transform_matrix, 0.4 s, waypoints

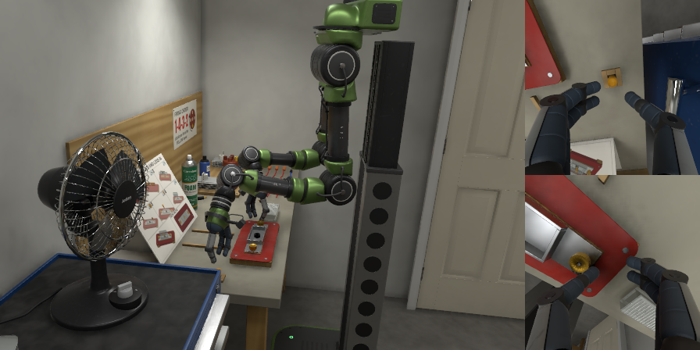R 319 -23 52, 0 0 -100, 70 -71 0, 38, tips 0 -28 145, 12 28 146, -12 28 147. L 387 374 85, 0 0 -100, 28 96 0, 34, tips 0 26 145, 12 -25 147, -12 -26 146. Base. Camera 138 1495 700, 10 -95 -30, -99 -12 4
right matrix: 0.713 0.702 -0.003 0.319 0.702 -0.713 0.000 -0.023 -0.002 -0.002 -1.000 0.052; gripper: 0.038; thumb: 0.000 -0.028 0.145; index: 0.012 0.028 0.146; middle: -0.012 0.028 0.147
left matrix: -0.961 0.275 -0.002 0.387 0.275 0.961 0.003 0.374 0.003 0.002 -1.000 0.085; gripper: 0.034; thumb: 0.000 0.026 0.145; index: 0.012 -0.025 0.147; middle: -0.012 -0.026 0.146
base: 0.000 0.000 0.000

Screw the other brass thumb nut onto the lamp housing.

right matrix: 0.709 0.705 0.013 0.308 0.705 -0.709 0.004 -0.016 0.012 0.006 -1.000 0.051; gripper: 0.049; thumb: 0.000 -0.038 0.146
left matrix: -0.961 0.275 -0.002 0.387 0.275 0.961 0.002 0.375 0.002 0.001 -1.000 0.085; index: 0.012 -0.025 0.146
